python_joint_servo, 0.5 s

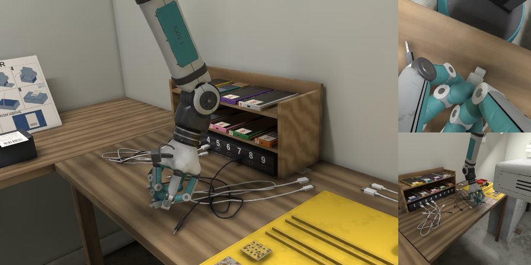R joints 8 61 100 -6 46 -69, 441 -77 20, -46 -2 -89, 36 91 -20, 13, tips 0 -11 132, -21 7 91, 11 16 131, 13 1 116, 10 -10 115. Torso joints 808. Base. Camera 159 -779 459, 45 82 -34, 86 -50 -7
arm.servo_j([0.148, 1.059, 1.741, -0.113, 0.811, -1.200])
arm.gripper.move(0.013)
arm.move_thumb(0.000, -0.011, 0.132)
arm.move_index(-0.021, 0.007, 0.091)
arm.move_middle(0.011, 0.016, 0.131)
arm.move_ring(0.013, 0.001, 0.116)
arm.move_little(0.010, -0.010, 0.115)
torso.move(0.808)
base.move(0.000, 0.000, 0.000)

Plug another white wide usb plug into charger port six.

arm.servo_j([0.187, 1.020, 1.753, 0.065, 0.843, -1.094])
arm.gripper.move(0.000)
arm.move_thumb(0.000, -0.004, 0.126)
arm.move_index(-0.020, 0.007, 0.093)
arm.move_middle(0.007, 0.009, 0.126)
arm.move_ring(0.012, -0.006, 0.111)
arm.move_little(0.013, -0.005, 0.110)
